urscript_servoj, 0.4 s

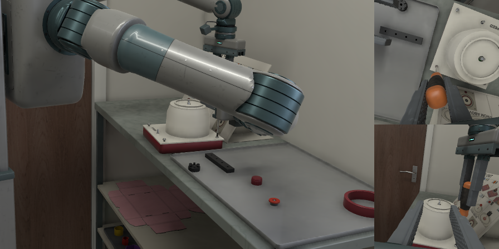R joints 63 67 -90 115 5 30 -122, 520 -138 198, 19 98 -5, 98 -19 0, 50. L joints 105 7 -108 83 107 -77 85, 624 -48 196, 1 0 -100, -22 98 0, 29. Torso joints 766. Base. Camera -430 -1273 554, 58 76 -28, 81 -59 5
servoj([1.0925, 1.1625, -1.5764, 2.0113, 0.0926, 0.5260, -2.1276]) # right
rq_move(155) # right
servoj([1.8351, 0.1145, -1.8772, 1.4472, 1.8641, -1.3387, 1.4796]) # left
rq_move(198) # left
set_torso([0.766])
set_base([0.000, 0.000, 0.0000])

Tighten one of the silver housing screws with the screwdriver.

servoj([1.0935, 1.1624, -1.5767, 2.0110, 0.0924, 0.5262, -2.1265]) # right
servoj([1.7782, 0.1277, -1.7992, 1.4493, 1.7961, -1.3962, 0.4657]) # left
rq_move(218) # left
set_base([0.000, 0.000, 0.0003])
